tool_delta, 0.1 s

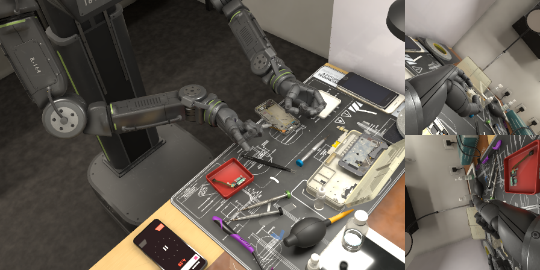R 57 631 575, 81 -54 -21, 20 60 -77, 0, tips 46 84 65, 19 39 47, 4 38 45, -11 35 39, -24 37 53. L 153 677 630, -20 0 -98, -98 0 20, 12, tips 14 -22 91, 14 -57 92, 5 -36 62, -9 -34 55, -18 -33 50. Base. Camera 763, -8 75 66, 99 11 0

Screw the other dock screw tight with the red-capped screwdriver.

R503513485495511509500t500500500i501502500m500502500r500501499l500501500 L500500499500500500499t500499500i500500500m500500500r500500500l500500499 B500500500
